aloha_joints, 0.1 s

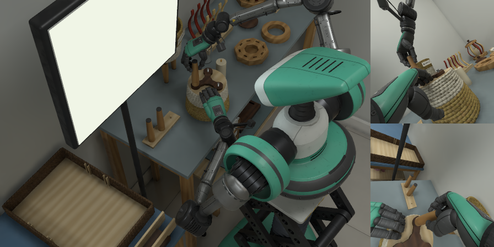R joints 144 28 -144 98 -37 30 164, 534 -75 247, -1 0 -100, 66 75 0, 19, tips 14 30 124, 21 64 125, 3 63 125, -12 59 122, -27 62 109. L joints 28 32 -67 121 138 44 -102, 442 -78 115, 64 -41 -65, -59 28 -76, 78, tips 15 0 124, 21 -93 125, 4 -93 125, -13 -94 122, -28 -95 107. Torso joints 275. Base. Camera -351 832 1506, 45 -43 -78, -72 -69 -4
[0.492, 0.555, -1.171, 2.109, 2.412, 0.769, -1.788, 0.81, 0.015, 0.000, 0.124, 0.021, -0.093, 0.125, 0.004, -0.093, 0.125, -0.013, -0.094, 0.122, -0.028, -0.095, 0.107, 2.514, 0.493, -2.507, 1.716, -0.645, 0.519, 2.856, 0.19, 0.014, 0.030, 0.124, 0.021, 0.064, 0.125, 0.003, 0.063, 0.125, -0.012, 0.059, 0.122, -0.027, 0.062, 0.109, 0.275, 0.000, 0.000, 0.000]

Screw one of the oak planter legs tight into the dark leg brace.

[0.496, 0.556, -1.174, 2.103, 2.432, 0.769, -1.794, 0.66, 0.015, 0.000, 0.125, 0.021, -0.092, 0.125, 0.005, -0.081, 0.125, -0.013, -0.094, 0.122, -0.028, -0.095, 0.107, 2.376, 0.572, -2.357, 1.621, -0.624, 0.673, 2.583, 0.22, 0.014, 0.030, 0.123, 0.021, 0.066, 0.125, 0.003, 0.066, 0.125, -0.012, 0.062, 0.122, -0.027, 0.064, 0.109, 0.275, 0.000, 0.000, 0.000]
